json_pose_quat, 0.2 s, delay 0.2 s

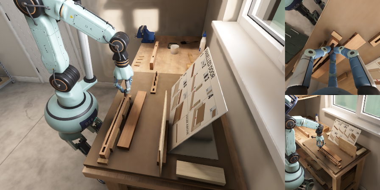R 290 98 124, -1 -3 -100, 89 45 -2, 6, tips 0 -14 147, 8 6 145, -7 5 145. Base. Camera 706 -391 628, -41 64 -65, 86 50 -5
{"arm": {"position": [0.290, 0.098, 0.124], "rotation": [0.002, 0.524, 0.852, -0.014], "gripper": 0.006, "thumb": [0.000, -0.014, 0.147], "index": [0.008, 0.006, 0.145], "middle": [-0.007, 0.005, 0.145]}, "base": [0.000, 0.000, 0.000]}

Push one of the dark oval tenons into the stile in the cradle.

{"arm": {"gripper": 0.015, "thumb": [0.000, -0.018, 0.147], "index": [0.012, 0.008, 0.146], "middle": [-0.011, 0.007, 0.145]}}
